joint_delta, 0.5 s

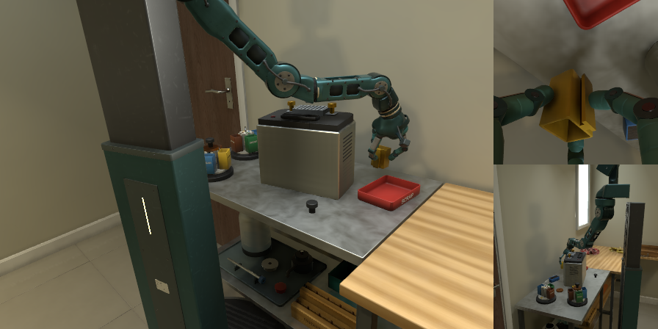R joints 54 35 54 2 -56 -147, 443 -401 77, 29 27 -92, -18 96 22, 46, tips 0 -35 152, 21 12 150, -30 17 152. Torso joints 771. Base. Camera -628 -611 470, 77 52 -36, 53 -84 -9

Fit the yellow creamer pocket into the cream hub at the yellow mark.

R512549548358283843485t500512496i494496498m514490495 B500500500
